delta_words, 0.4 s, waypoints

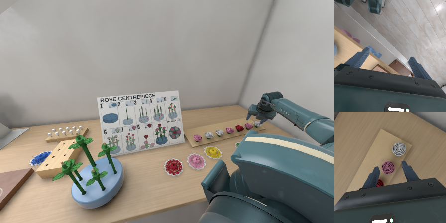R 539 387 570, 25 86 43, 86 1 -51, 62. L -453 287 -89, 0 100 0, -73 0 -68, 110. Base. Head -43 30. Camera 476, 0 50 87, 100 0 0

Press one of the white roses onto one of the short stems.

R right 62 down 19 away 24 tipnear 1 cw 11 L right 0 B500500500 E500500
